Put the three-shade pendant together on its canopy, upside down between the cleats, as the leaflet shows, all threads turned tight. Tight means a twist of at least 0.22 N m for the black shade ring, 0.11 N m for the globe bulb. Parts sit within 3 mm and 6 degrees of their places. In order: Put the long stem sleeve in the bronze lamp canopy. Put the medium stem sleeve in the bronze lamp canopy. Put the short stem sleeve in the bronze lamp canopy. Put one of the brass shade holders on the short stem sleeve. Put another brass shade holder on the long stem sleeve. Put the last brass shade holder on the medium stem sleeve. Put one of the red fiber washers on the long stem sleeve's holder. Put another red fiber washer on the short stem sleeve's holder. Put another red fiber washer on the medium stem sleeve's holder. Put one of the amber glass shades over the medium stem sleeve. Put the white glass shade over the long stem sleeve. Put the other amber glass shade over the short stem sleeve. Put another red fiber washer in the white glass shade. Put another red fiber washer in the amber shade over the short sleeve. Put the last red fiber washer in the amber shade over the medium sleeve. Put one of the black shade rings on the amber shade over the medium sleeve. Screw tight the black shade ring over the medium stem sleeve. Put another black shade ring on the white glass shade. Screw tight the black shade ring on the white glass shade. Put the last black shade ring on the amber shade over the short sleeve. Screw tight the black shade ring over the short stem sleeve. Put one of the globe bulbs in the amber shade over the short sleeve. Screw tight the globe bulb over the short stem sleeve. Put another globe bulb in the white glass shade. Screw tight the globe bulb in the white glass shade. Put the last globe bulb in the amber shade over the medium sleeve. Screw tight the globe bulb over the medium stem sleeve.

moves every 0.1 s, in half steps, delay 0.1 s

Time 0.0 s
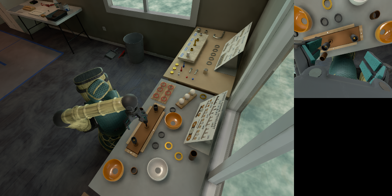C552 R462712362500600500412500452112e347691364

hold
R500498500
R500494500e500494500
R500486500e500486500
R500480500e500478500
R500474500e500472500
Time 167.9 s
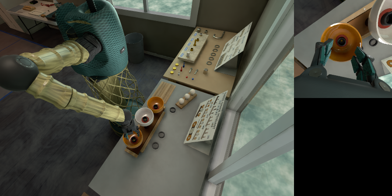C552 R453728351501600500596499527065e389570336

R613476493500452502500e557516496
R625502492502442502500
R615532495502446500500
R587568497500462498500
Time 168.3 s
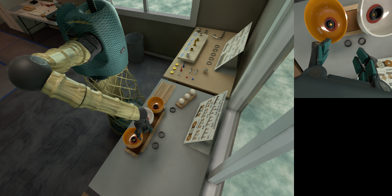C552 R476725349499600500581501559074e400572336

R556598500500480498500e592570489
R530620499500490498500e587580491
R516626500e579582494
R508622499e571580497
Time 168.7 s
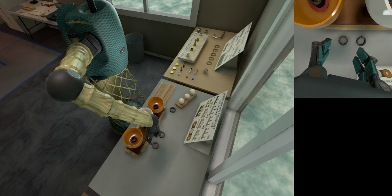C552 R487747348499600501572501570074e421586334

R504604500e558572500
R500576502e540554500
R498548502
R498522500
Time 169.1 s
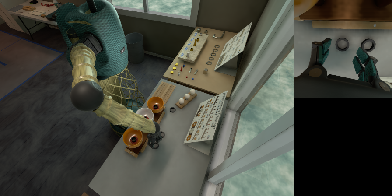C552 R488767348499600501572500570074e434601334

hold
hold
hold
R500516500
R500532498
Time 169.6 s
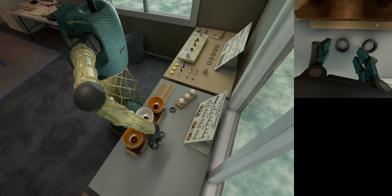C552 R487769348500600500572500570074e435603334

R500542498
R500544498e518534502
R500538498498500498500e514528501
R500526500
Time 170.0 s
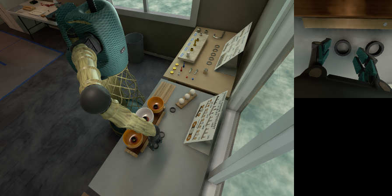C552 R488777348500600500572500570074e439609335

R500512502
R500502502500500500471
hold
hold
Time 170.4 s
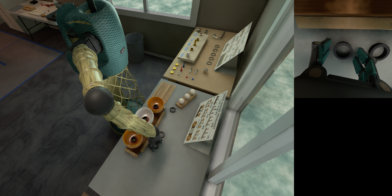C552 R487781348500600500572500570071e441612335

R500500500
hold
hold
R500472502500500500490
R500440502
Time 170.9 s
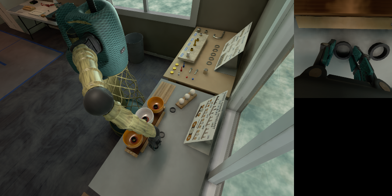C552 R487780348500600500572500570051e441612335

R500402502e450430493
R496380502e434416493
R494366501e424408496
R490364503e416412500
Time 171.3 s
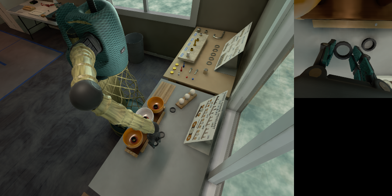C552 R487762348501600500572499570050e431598334

R484366502e409416503
R470374503e405424507
R447396505e399436506
R425420505e395450506
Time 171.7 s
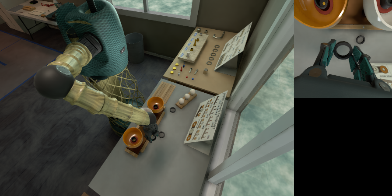C552 R484733348501600500572499570050e412579335

R403444504e389460507
R385466509500500504500
R391502509e454458521
R413538507e503478512
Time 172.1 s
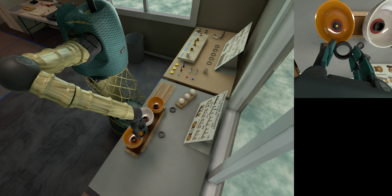C552 R464721349501600500572499570050e388570336

R447574505e531520489
R478598502e547560471
R494594497e543568468
R496570500
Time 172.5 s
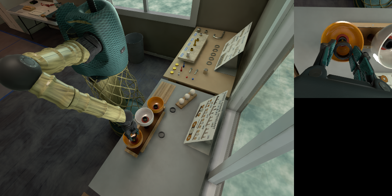C552 R452734350499600500572501570050e393573335

R500536502
R500512504
hold
hold
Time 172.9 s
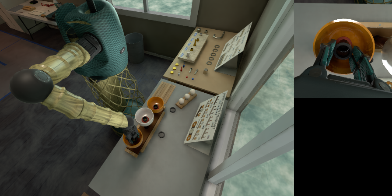C552 R451744350500600500572500570050e397580332

hold
R498502502
R496504504
R495504508500502500500
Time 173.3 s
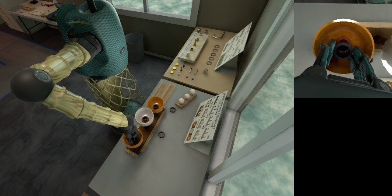C552 R451745350500600500572500570050e397581332

R495506506500512500500
R498510502500526500500e485520490
R500512500500534500500e483524490
R500512500500536500500e483524490
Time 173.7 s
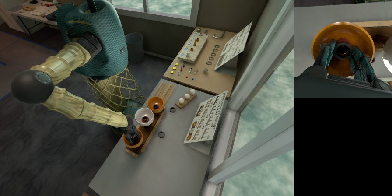C552 R450746351500600500578500563050e396583331

R500510502500526500500
R502510502
R502510502
hold
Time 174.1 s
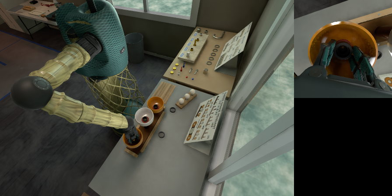C552 R450749351499600500588501547050e394587329

R502502502500500498500
R500498502500500500500
R502498502500500500500
hold
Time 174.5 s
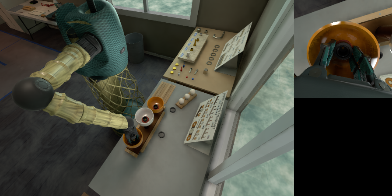C552 R450750351499600500588501547050e394587329

hold
hold
hold
R502500502500546498500e469520491
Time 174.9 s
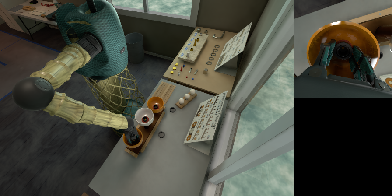C552 R450750351499600500588501547050e394587329

R502500502500590496500e441538486
R502500502500608496500e433546485
R504500500500610496500e431550485
R504500500500610496500
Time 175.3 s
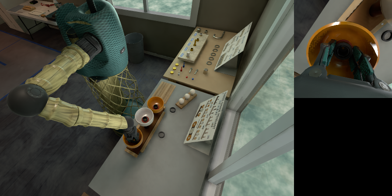C552 R450750351499600500599501487050e386593327

R504500500500610496500e437548490
R504500500500610496500e436554494
R504500500500610496500
R504500500498610496500e450548497
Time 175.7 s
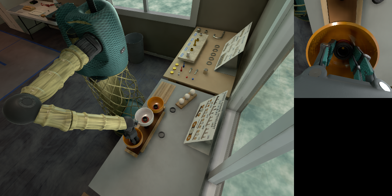C552 R450750351499600500559501419050e374603325

R504500498498610496500
R504500498498610496500e458544500
R504500498500610498500
R504500498500608498500e470536501
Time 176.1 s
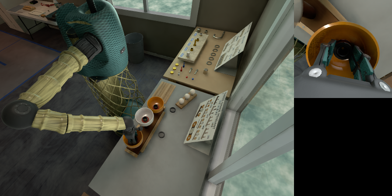C552 R450750351500600500482500402050e365612324

R504500498500606498500
R502500498500604498500
R502500498500604498500e478526502
R502500498500606498500
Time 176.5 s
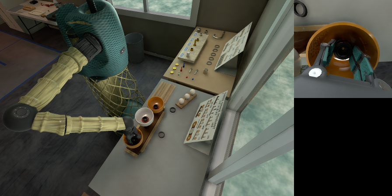C552 R450750351500600500418500443050e360617324

R502500498500606498500
R502500498500604498500
R502500498500604498500
R500500498500606496500e480520504
